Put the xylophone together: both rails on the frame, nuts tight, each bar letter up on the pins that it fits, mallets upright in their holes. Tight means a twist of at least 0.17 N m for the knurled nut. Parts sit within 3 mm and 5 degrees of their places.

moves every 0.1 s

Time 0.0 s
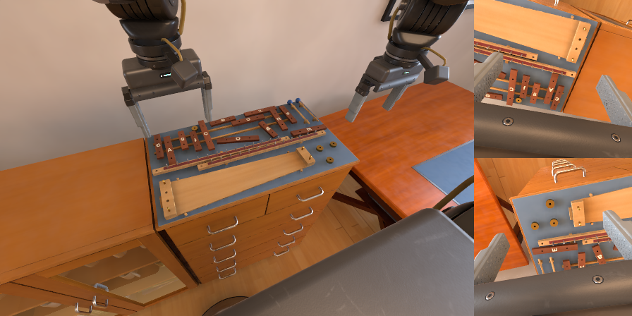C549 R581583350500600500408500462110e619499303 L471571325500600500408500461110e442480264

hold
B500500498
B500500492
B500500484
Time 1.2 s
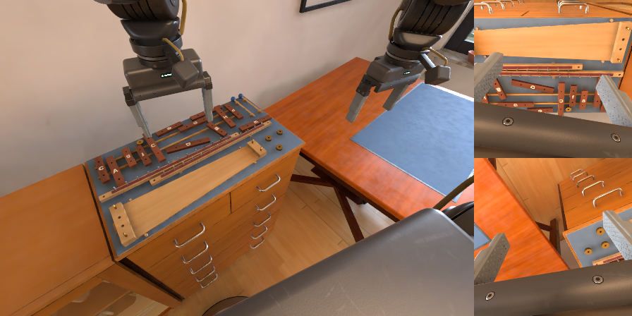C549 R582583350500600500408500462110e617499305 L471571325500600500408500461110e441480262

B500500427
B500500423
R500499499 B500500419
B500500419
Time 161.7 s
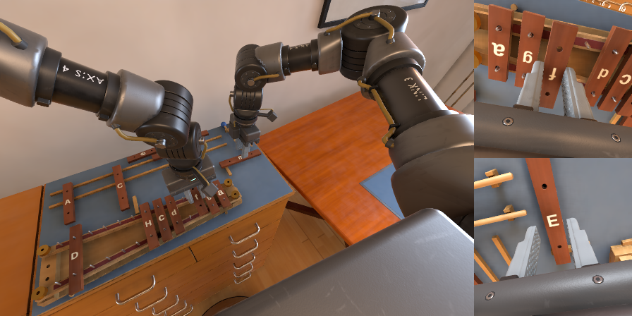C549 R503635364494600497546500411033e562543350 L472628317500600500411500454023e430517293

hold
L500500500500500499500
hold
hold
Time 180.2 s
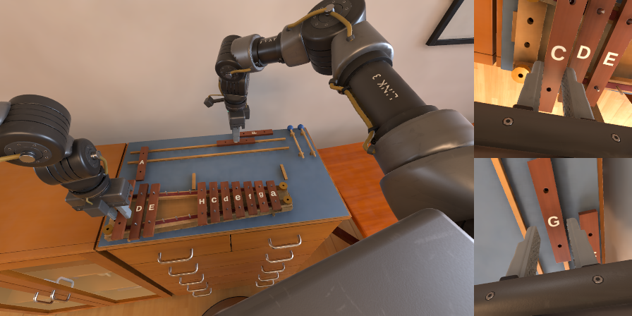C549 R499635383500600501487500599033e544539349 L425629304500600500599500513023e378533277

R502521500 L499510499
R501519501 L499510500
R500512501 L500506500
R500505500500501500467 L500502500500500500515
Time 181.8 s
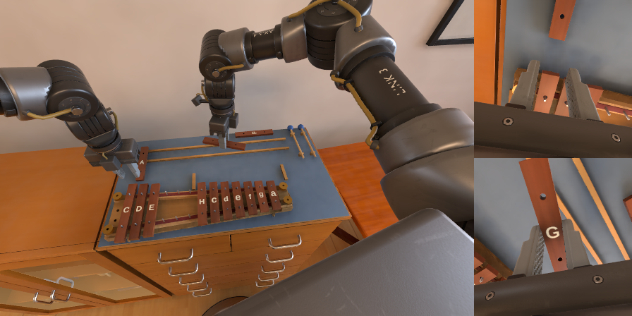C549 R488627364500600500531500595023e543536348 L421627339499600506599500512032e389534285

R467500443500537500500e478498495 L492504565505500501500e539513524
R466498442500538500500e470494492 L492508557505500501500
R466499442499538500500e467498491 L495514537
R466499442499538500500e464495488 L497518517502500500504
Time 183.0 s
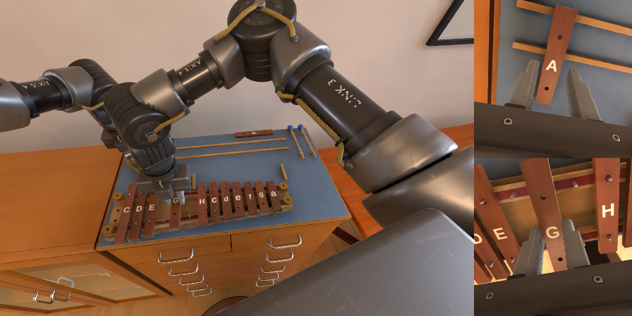C549 R459629314500600499599500513023e510535336 L418634359499599510599500513033e405543295

R500500500
hold
hold
hold
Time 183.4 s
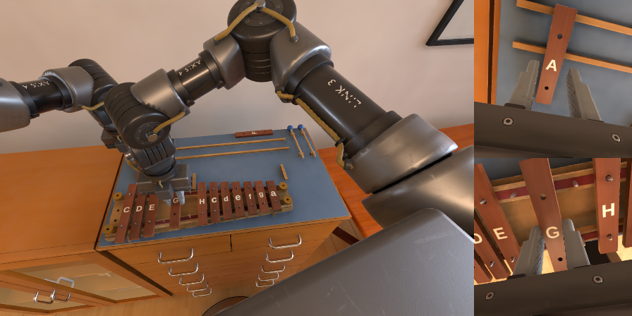C549 R459629314500600499599500513023e510535336 L418634359499599510599500513033e405543295

hold
hold
R500505500501501500500 L500507499
R499510501 L501514498
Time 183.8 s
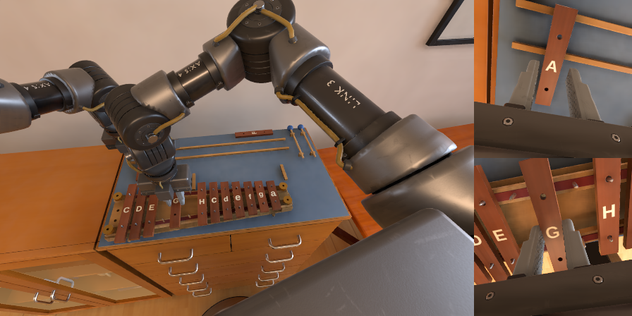C549 R458630315500600500599500512023e510536336 L418636358499599510599500513033e405544295

R499514501 L500518498
R499513500500500501500 L500517499
R500508500 L500511500
R501503500500500500514 L501504500500500500467
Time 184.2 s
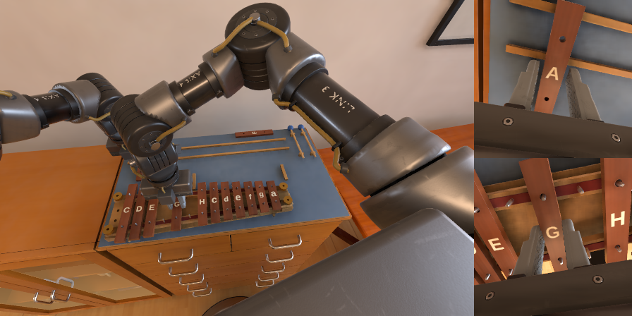C549 R458635314500600500599500512023e509539336 L418642358499599510599500513033e405548295

R501500500500500500505
hold
hold
hold
hold
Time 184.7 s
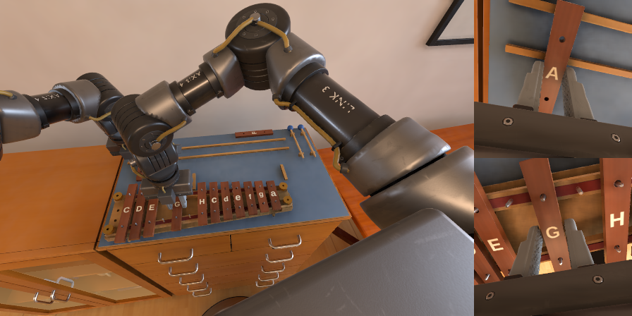C549 R458635315500600500599500512028e509539336 L418642358499599510599500513023e405548295

R500499500
R500492500
R502485502500502500500 L500499499
R510483514500508500500 L500492499
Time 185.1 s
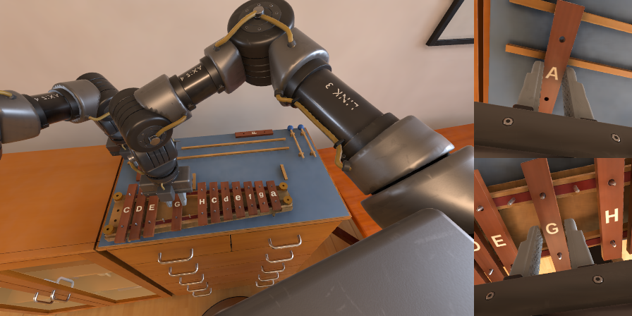C549 R459631316500600500600500510028e510537337 L418641358499599510599500513023e405548295

R520486528500515500505 L502482498
R531492543500523500500 L511469492
R537497552500528500500 L522462483
R540500556500530500500e547499517 L536469470498500500500
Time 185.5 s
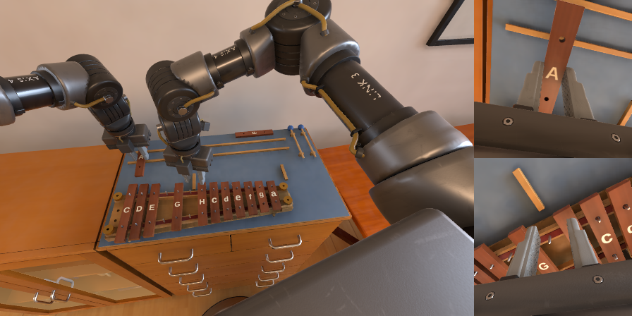C549 R471628334500600500597500476033e525536343 L424629353498599511599500513023e402540293

R540500554500530500500e543500513 L546485459496500500500
R539499554500530500500 L551496454495500500500
R539499556500530500500 L553499453495500499500
R539500556500530500500 L554500454496500499500e514497505
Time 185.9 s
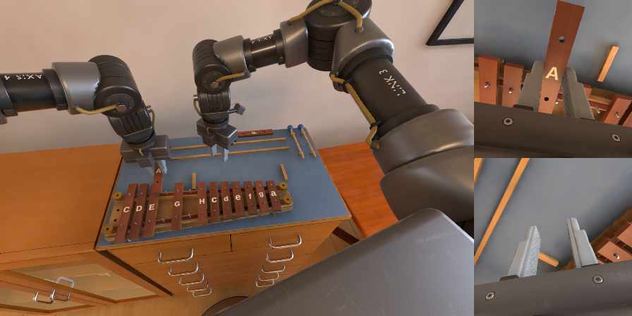C549 R488628356499600500578500438033e543537348 L445626335499600505599500513023e403535293

R540500556501530500500 L554501454496500499500e518497506
R539500555501530500500 L550500456496500499500e525494507
R539500555500530500500 L545501460e527491506
R539500556500530500500 L532504472498500500500e522494505
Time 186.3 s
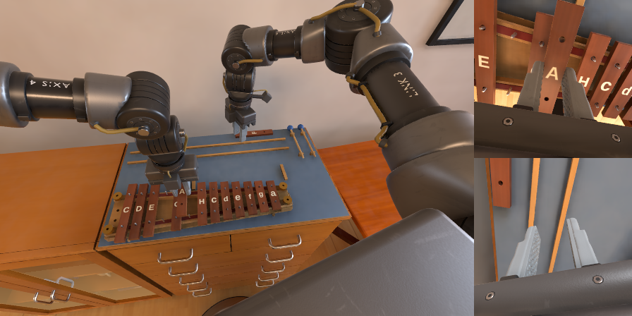C549 R504628379499600499545500411033e553539350 L464627318499600502599501513023e412532295

R537501554500529500500 L518508484498500500500
R531507546501525499500 L507506494
R524515536501520499500
R512519520501511499500 L499501499
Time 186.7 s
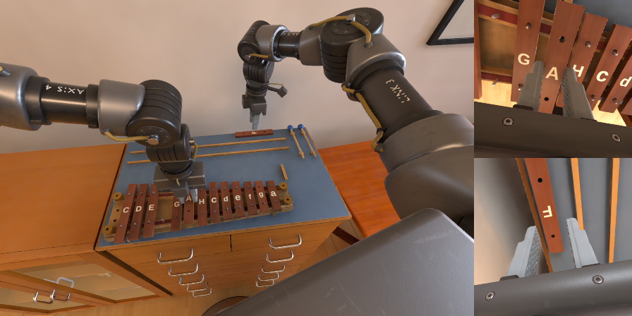C549 R516632396499600500514500401033e554544350 L467628316499600500599501513023e416533296

R505518508
R500511500
R499504499
hold
hold
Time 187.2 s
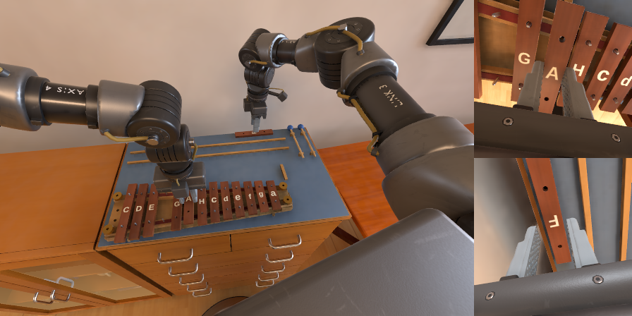C549 R517635398500600500512500401033e552548351 L467629316499600500599501513023e416533296

hold
hold
R499500500
hold
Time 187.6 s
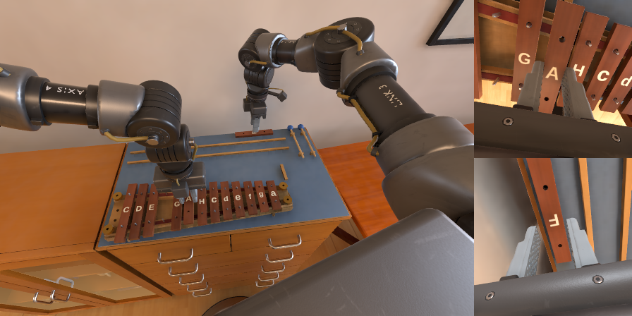C549 R516636398500600500513500401033e552548351 L467629316499600500599501513023e416533296

hold
hold
R500507499 L499503499500500499500
R500514499499500501500 L499507499500501499500
R500518499 L499509499
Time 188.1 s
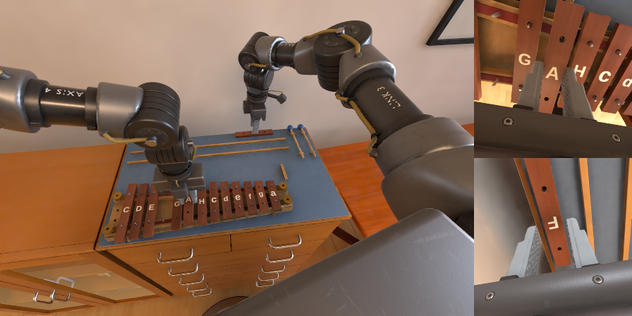C549 R516638397499600500513500401033e552550351 L466630316500600500599500512023e415534296

R499517500 L500509500
R499511500 L500506500
R500503500500500500467 L500502500500500500515
L500500499500500500505
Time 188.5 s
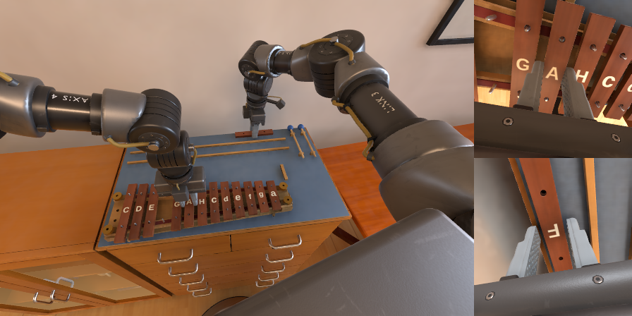C549 R516643397499600499513499401033e551553351 L466632315500600500599500512023e415536296

hold
R500500500
R500499500 L500499500
R500492500 L500493500
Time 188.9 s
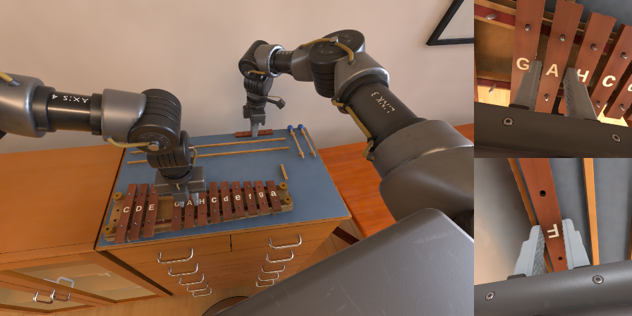C549 R516643397499600499513499401023e551553351 L467632315500600500599500512028e415536297

R499482498 L497486499
R493467491 L487478495
R487458483500497500500e507465497 L475474490
R484465479500481500500 L459481484
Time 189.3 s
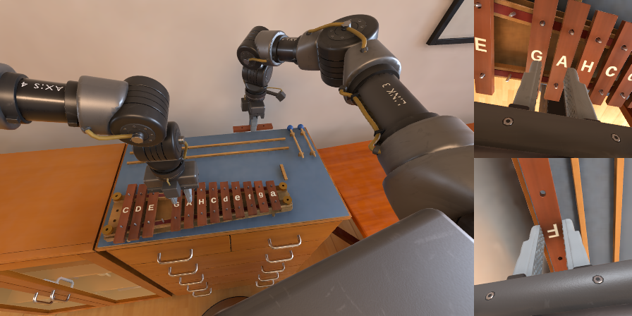C549 R513631394499600500514500401023e553544350 L461625313500600500599500512028e409530293

R484481478500463499500 L447492479
R482493478500451500500 L441499478
R480497478500446500500 L441501479e448496469
R477499473500444500500 L442501479e451496466
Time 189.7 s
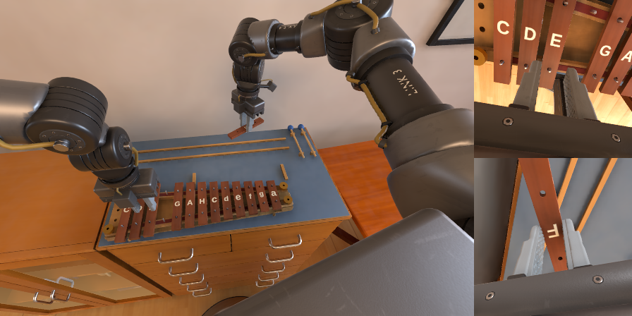C549 R507626385499600500569500428023e553536349 L439623305500600500599500512028e389528283

R475499466500443500500 L443500478
R473498463500443501500 L447499479
R472499464500443501500e483484494 L453500481
R472499465500443500500 L466500487
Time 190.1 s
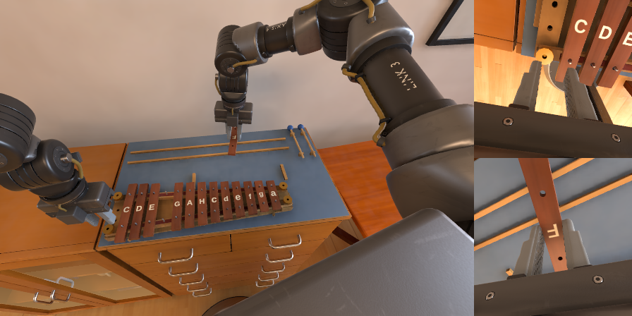C549 R496626372500600500600500501023e547530348 L418623297500600500599499512028e370528268

R473500465500443500500 L479500492
R473500466500444500500 L491500497
R473500466499444501500
R473499465499444501500 L500500500
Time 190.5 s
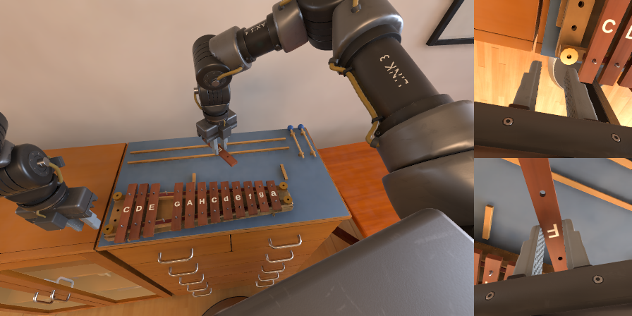C549 R484626357500600500568500573023e537525344 L412623295500600500599500512028e366529263

R473499464500443500500
R472499464500443500500
R472499465500444501500
R472500465500444501500
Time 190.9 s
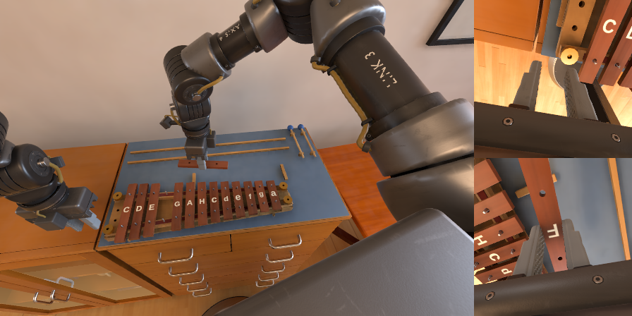C549 R473626343500600500495500600023e525521339 L412623295500600500599500512028e366529263

R473500465500443500500
R472499465500443500500
R472499464500443500500e471497482
R472500464500443501500e473500483
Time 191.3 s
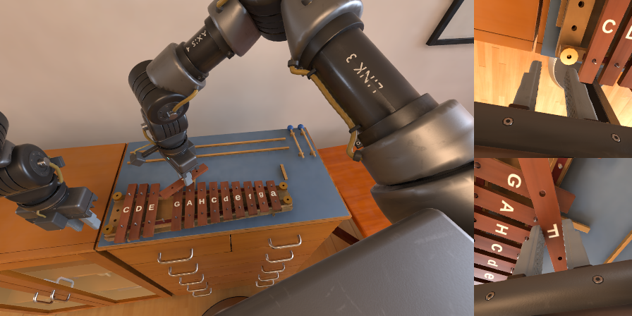C549 R461626328500600500424500565023e512518331 L412623295500600500599500512028e366529263

R473500466499444501500e475503485
R477499471500451500500e477501484
R481500475500459500500e479499483
R487504484500473501500e486502489
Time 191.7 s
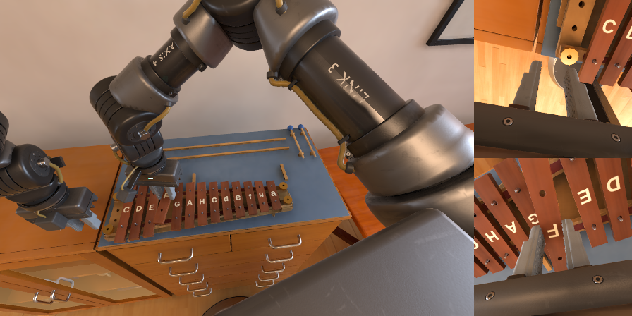C549 R452626316500600500400500500023e502518324 L412623295500600500599500512028e366529263

R493506491500486501500e492507497
R498505497
R500502500500499500500
R501501500
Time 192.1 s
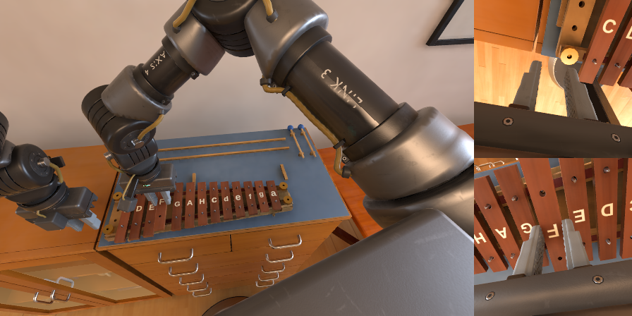C549 R450628314499600500401499488023e500520323 L412623295500600500599500512028e366529263

hold
hold
hold
hold
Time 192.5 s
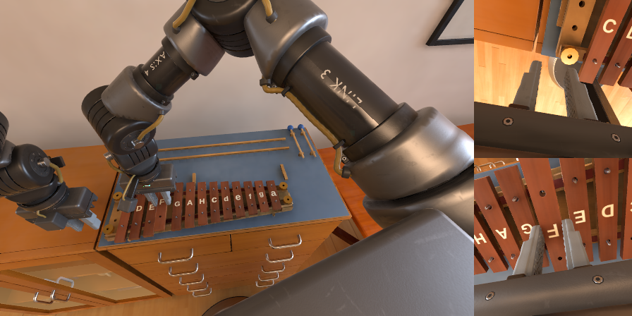C549 R450628314499600500401499488023e500520323 L412623295500600500599500512028e366529263

R501500501
hold
R501500500
hold
hold
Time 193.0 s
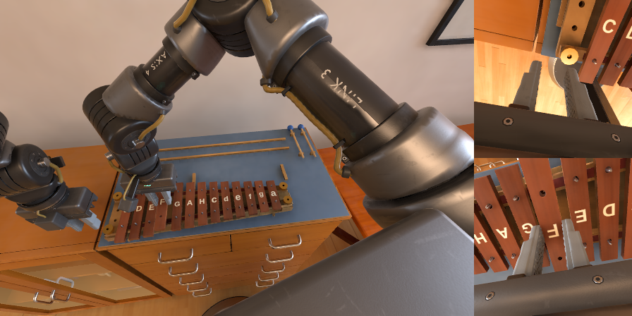C549 R450628314499600500401499488023e500520323 L412623295500600500599500512028e366529263

R500504500500500499500 L500492500
R500509500 L498484501500499500503
R500511500 L492474503500495500500
R500510500e499512505 L485470506500487500513
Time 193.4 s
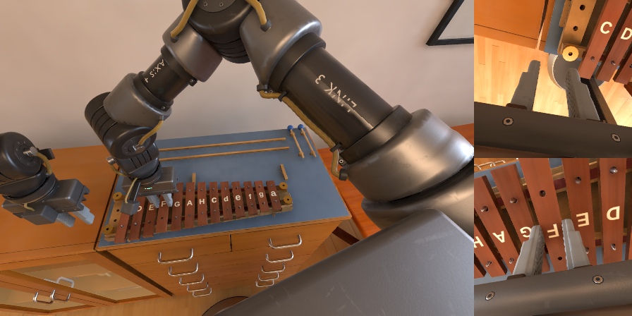C549 R450631314500600500401500487023e499522323 L410615296500600500599500517038e366525261

R500507500 L482477508500471500500e497484486
R500503500500500500514 L481488509500456500511e498490490
R500500500500500500505 L478495510499447500500e497496493
R500498500 L474498511499445500510e494502493
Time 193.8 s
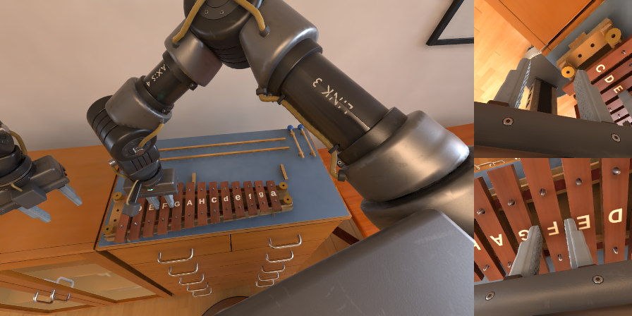C549 R450632314500600500401500488028e499525324 L401610300500600500570500571059e364521256

R501492500 L472500512500446500500e496500494
R503486502500502500500 L472500512500447500507e498497495
R513486509499511500500 L475499511500452501500e498498496
R526491517498523500500 L479500509500459501500e497504498
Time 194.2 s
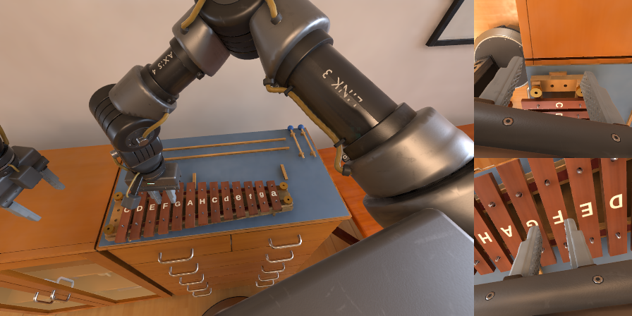C549 R454628316500600499400500498028e502522326 L390611305501600500506500600069e363521254

R541496526497534499500 L487504507500474501500e498505500
R551499533497542498500 L493507505500487500500e498506501
R556500537497547497500 L498506502500495500500
R556500537497548497503 L500502500500499501504
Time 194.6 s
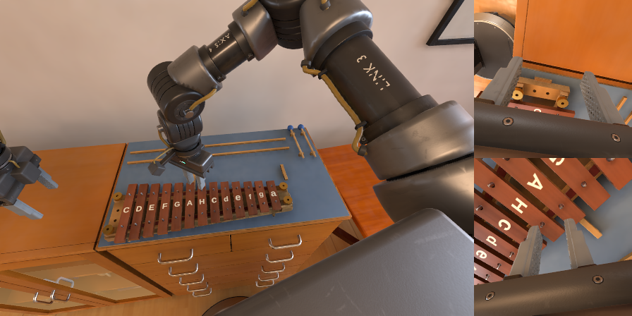C549 R474627329501600495417504555028e522523337 L387613306500600500487501599069e362523254

R556499536497548496500
R556500535497548496500
R557500537497548495496 L500499499500500500497
R557500537497547494495
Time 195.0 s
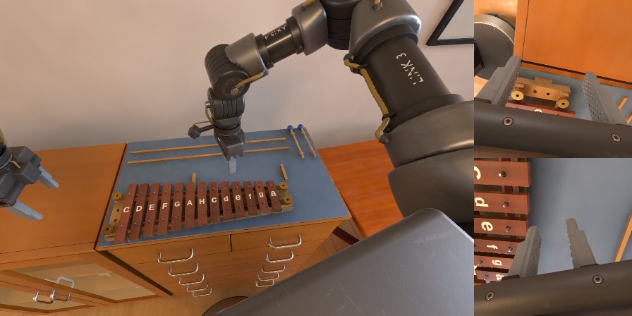C549 R497627345501599489471511595031e546526346 L387612306500600500487500599071e362523254

R556499537497548493500e548504504 L500500500
R555499536497547493500e547511503
R556499537498547492500e546516502
R557500537497548491500e540515500
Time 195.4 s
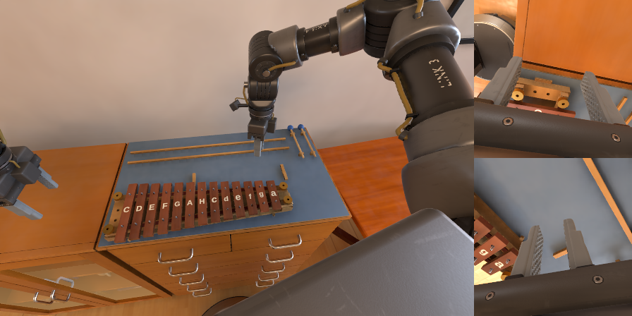C549 R520627360502599484539514591026e567530348 L387612306500600500487500599070e362523254

R556500537498547491500e531510498
R556500536498546490503e524508498
R555500536498546489500e516508499
R553500535498545489500
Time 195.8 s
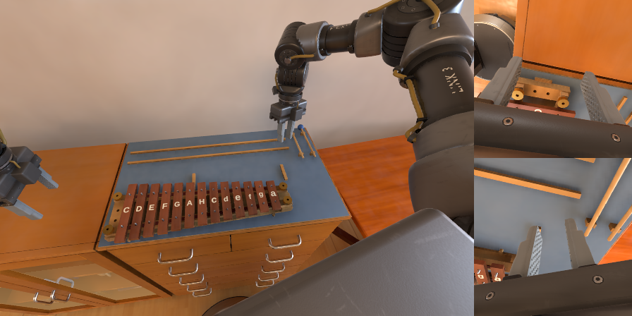C549 R543627375503597478588508547029e578535347 L387613306500600500487500599070e362523254

R544503529499538490495
R534506523499529492500
R519512514500516495500
R508515506500506498500
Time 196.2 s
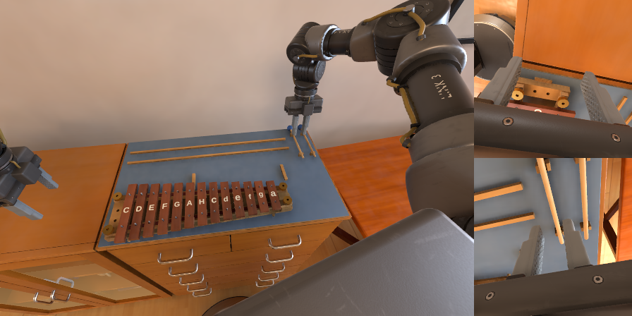C549 R555631383503597475599500512024e577539348 L387613306500600500487500599070e362523254

R501511501
hold
hold
hold
hold
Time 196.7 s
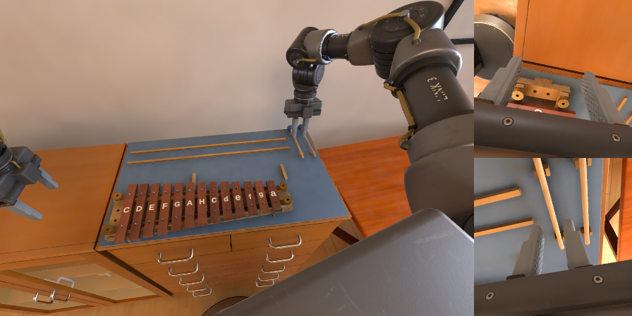C549 R555632383503597475599500513024e577541348 L387613306500600500487500599070e362523254

hold
R500504500
R500510499
R501518499
R501523499501500500500
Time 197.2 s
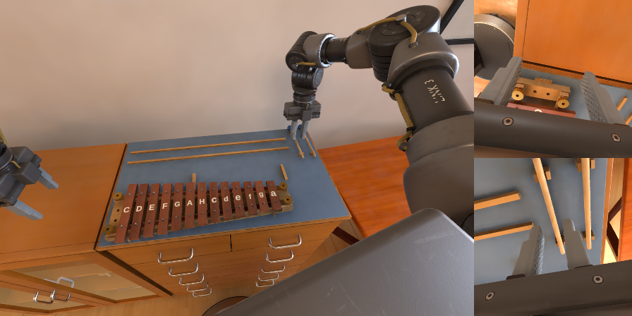C549 R555636383503597475599500513024e577544349 L387613306500600500487500599070e362523254

R501521500
R500514500
R500506500
R500502499500500500476
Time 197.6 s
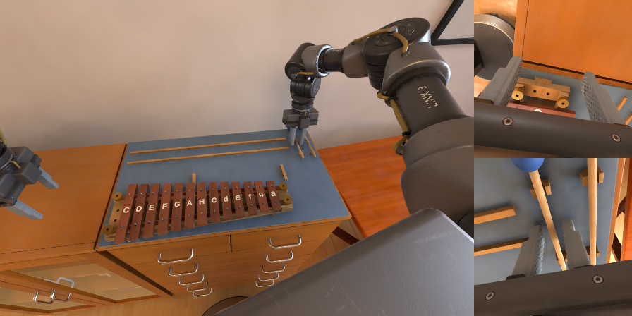C549 R555643382503597476599500513024e577548349 L387613306500600500487500599070e362523254

hold
hold
hold
hold
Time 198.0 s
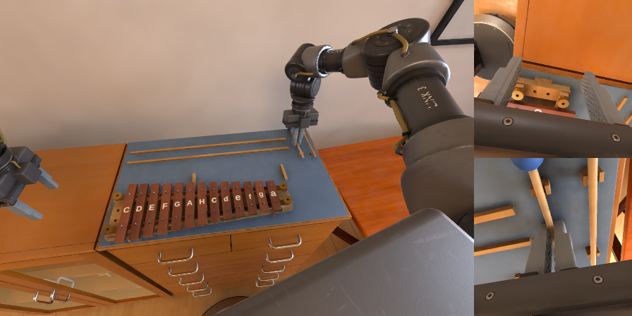C549 R555643382503597476599500513005e577548349 L387613306500600500487500599070e362523254

hold
R500499500
R500492500
R499482500
R496466497
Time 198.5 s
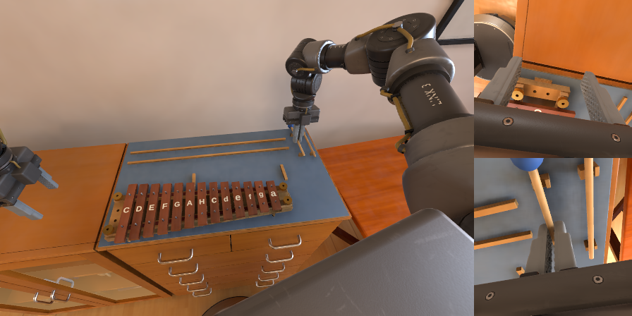C549 R555638382503597476599500513005e578546348 L387613306500600499487500599070e362523254

R490452494e501467495
R478448487e497460493
R466454480500498502500e497463492
R460469479505490511500
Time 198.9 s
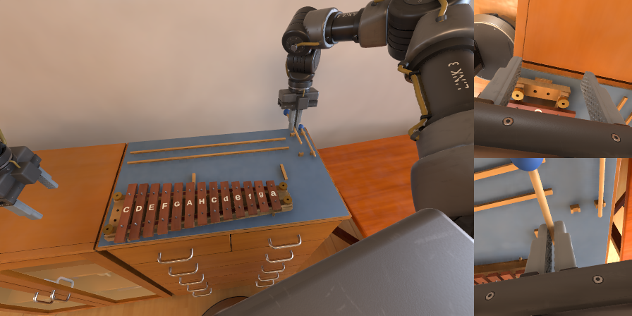C549 R545618377502597477599502515005e578531346 L387612306500600500487500599070e362523254

R456483480511481520500
R450493476513478524500
R443497471512479524500
R437499469511481522500
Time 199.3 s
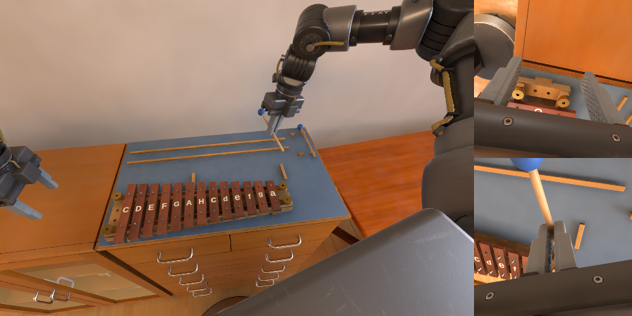C549 R523615367476597491585525545005e590531342 L387612306500600500487500599070e361523254

R434499468511482521500
R433498467510482521500
R435498466510482521500
R437499466511481521500
